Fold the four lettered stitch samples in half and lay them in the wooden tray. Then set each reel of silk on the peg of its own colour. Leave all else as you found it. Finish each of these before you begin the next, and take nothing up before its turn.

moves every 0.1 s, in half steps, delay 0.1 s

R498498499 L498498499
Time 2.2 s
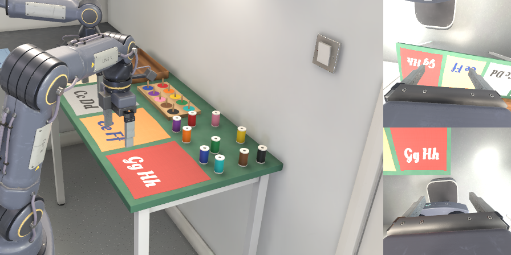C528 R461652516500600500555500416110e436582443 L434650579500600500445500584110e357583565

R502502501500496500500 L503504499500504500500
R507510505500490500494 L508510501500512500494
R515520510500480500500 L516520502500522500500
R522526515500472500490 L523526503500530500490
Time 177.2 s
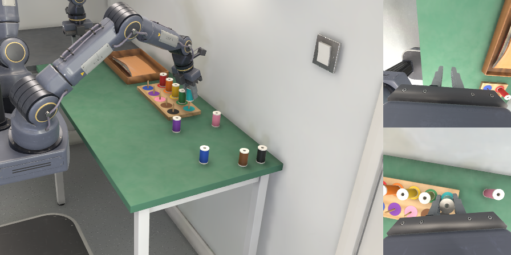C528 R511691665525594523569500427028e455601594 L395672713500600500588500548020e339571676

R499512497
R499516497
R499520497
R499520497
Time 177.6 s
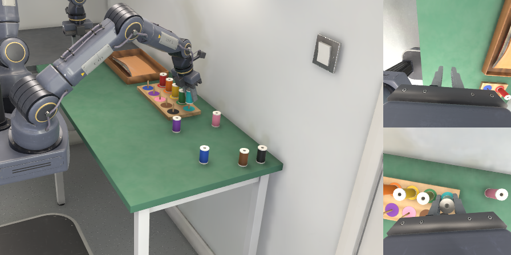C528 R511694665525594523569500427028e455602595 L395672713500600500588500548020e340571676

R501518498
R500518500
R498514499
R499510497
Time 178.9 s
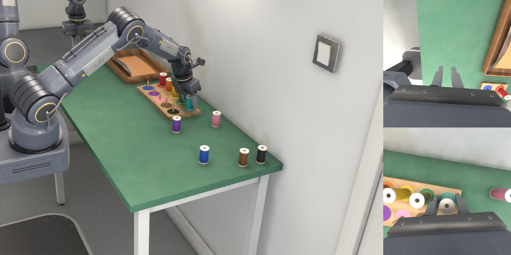C528 R511700665525594523569500427041e456605596 L395672713500600500588500548020e340571676

hold
R498494499
R497486497
R496474494
R496458494
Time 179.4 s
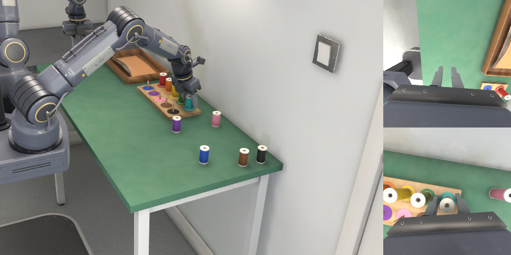C528 R511699665525594523569500427041e456604596 L395672713500600500588500548020e339571676

R494446493
R492438493
R492440493
R493460495
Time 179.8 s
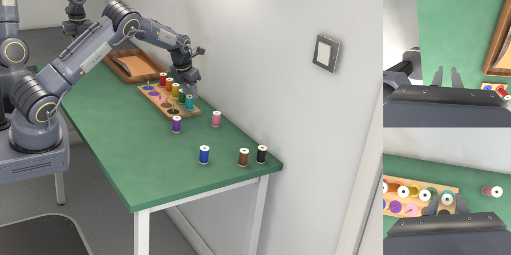C528 R510688663525594524569500427041e454599593 L395672713500600500588500548020e339571676

R497484497
hold
hold
hold
hold
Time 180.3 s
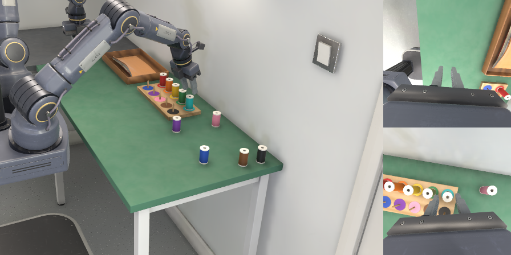C528 R509684663525594523569500427041e452597592 L395672713500600500588500548020e340571676

R499500497
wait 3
R502496479500506500500
R504492457500510500505
R508488430500516500500
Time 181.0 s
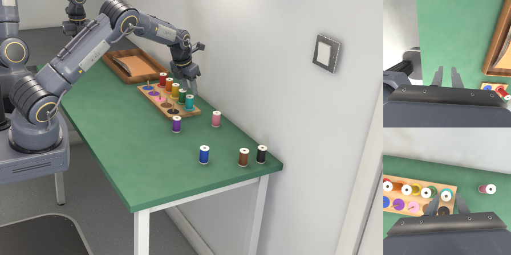C528 R509684661525594523567500426041e452596591 L395672713500600500588500548020e340571676

R509488411500520500507
R511488403500522500500
R512490399500522500504
R512492404500520500500e494476446
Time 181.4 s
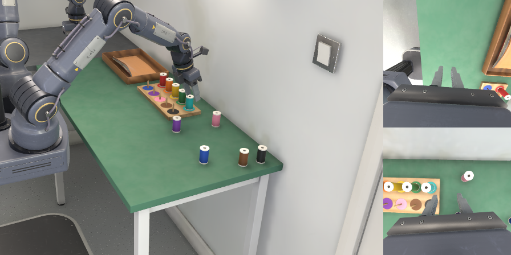C528 R512682643528594519556500417050e450589582 L395672713500600500588500548020e340571676

R511494401500520500500
R511496401500520500500
R511496401500520500500
R511498401500520500500
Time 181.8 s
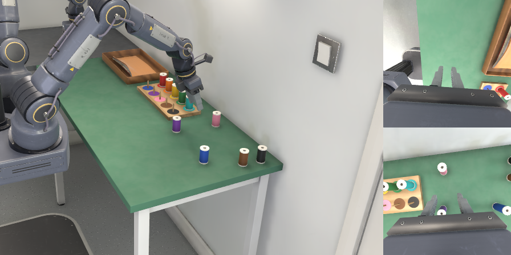C528 R515681624531594515544500410050e448585571 L395672713500600500588500548020e340571676

R510500399500522500500
R509502400500522500500
R511504401500520500500
R511506401500520500500
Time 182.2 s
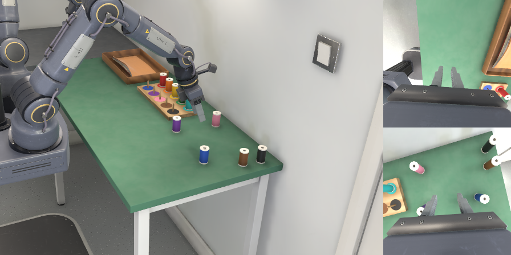C528 R517682604533594511530501405050e445581563 L395672713500600500588500548020e340571676

R511508403500518500500
R510512405500516500500
R508522409498514499500
R509540428498510499500
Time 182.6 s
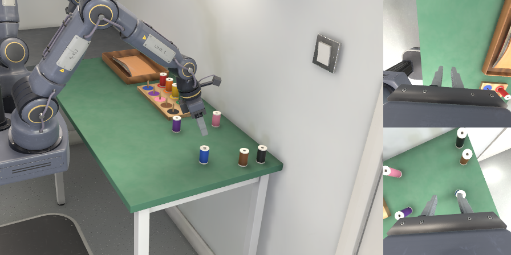C528 R520684584534594507518501402050e444580555 L395672713500600500588500548020e340571676

R508558454
R510568476500502500500
R511568494
R511558504
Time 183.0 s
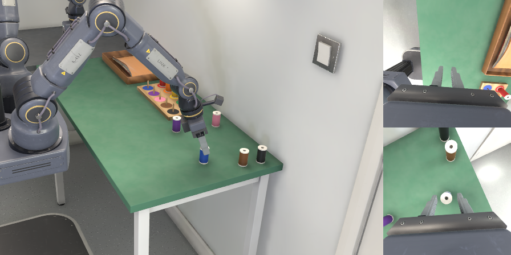C528 R522696576534594505515500401050e449584554 L395672713500600500588500548020e340571676

R510542506
R506524502
hold
hold
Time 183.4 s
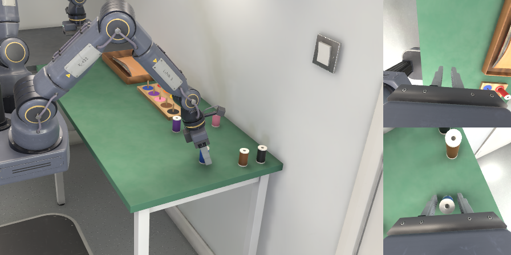C528 R524704576534594505515500401050e455590557 L395672713500600500588500548020e340571676

hold
hold
hold
R499496502
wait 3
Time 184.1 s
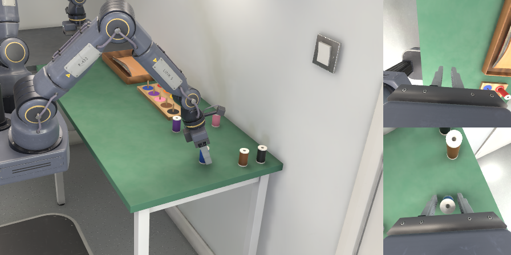C528 R524704577534594505515500401050e455590557 L395672713500600500588500548020e340571676

R498498499500500500473
hold
hold
hold
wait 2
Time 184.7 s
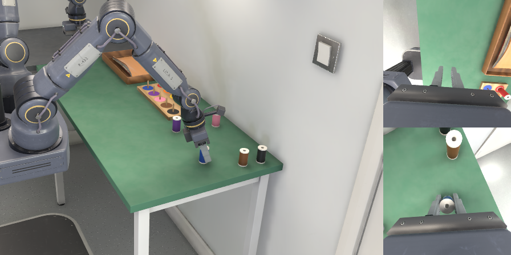C528 R524704577534594505515500401029e455590557 L395672713500600500588500548020e340571676

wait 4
R498484499
R498466499
R497446501
R496436505
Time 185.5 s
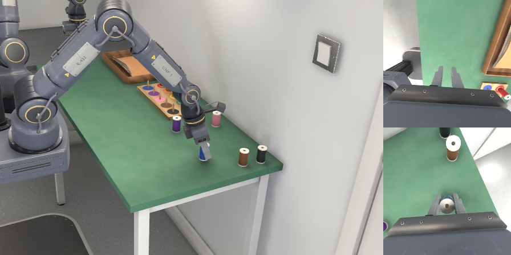C528 R524700577534594505515500401029e454588556 L395672713500600500588500548020e340571676

R493428517500496500500
R489432528500494500500
R482446540500490500500
R479466548500490500500
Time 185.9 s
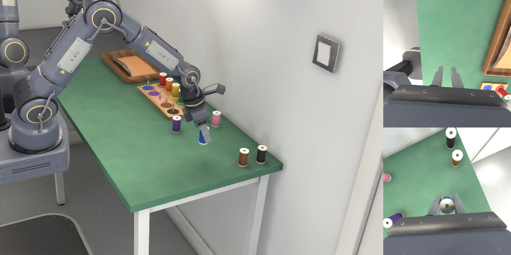C528 R522686581534594506517500402029e447582554 L395672713500600500588500548020e340571676

R476482555500488500500
R475490557500488500500
R475494559500486500500
R474494561500486500500
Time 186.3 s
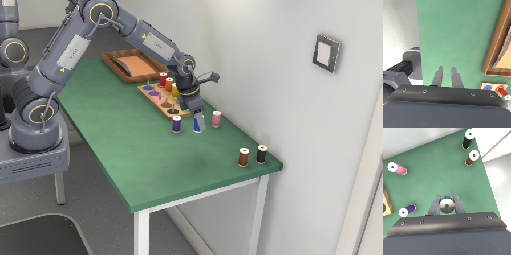C528 R518683592533594509526500403029e444580556 L395672713500600500588500548020e340571676

R470494564502486501500
R469496567502486501500
R469496567500484500500
R469496572500484500500
